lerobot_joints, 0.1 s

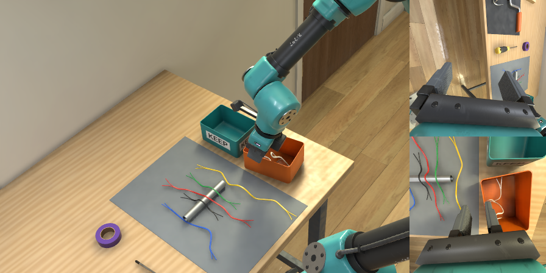R joints -12 45 91 133 -41 65, 659 -78 908, 29 -11 -95, -35 -94 0, 29. L joints 14 18 118 80 -10 124, 546 382 967, 65 8 -76, 60 -67 44, 94. Camera 502 836 1879, 22 -68 -70, -97 -20 -11
{"right_j1.pos": -11.7, "right_j2.pos": 45.5, "right_j3.pos": 91.4, "right_j4.pos": 132.8, "right_j5.pos": -40.7, "right_j6.pos": 65.3, "right_grip.pos": 31, "left_j1.pos": 14.1, "left_j2.pos": 17.6, "left_j3.pos": 117.9, "left_j4.pos": 80.4, "left_j5.pos": -9.6, "left_j6.pos": 123.7, "left_grip.pos": 100}

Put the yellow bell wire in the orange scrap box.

{"right_j1.pos": -15.9, "right_j2.pos": 49.7, "right_j3.pos": 87.8, "right_j4.pos": 121.5, "right_j5.pos": -41.2, "right_j6.pos": 79.5, "right_grip.pos": 36, "left_j1.pos": 14.2, "left_j2.pos": 17.6, "left_j3.pos": 117.9, "left_j4.pos": 80.5, "left_j5.pos": -9.5, "left_j6.pos": 123.6, "left_grip.pos": 100}
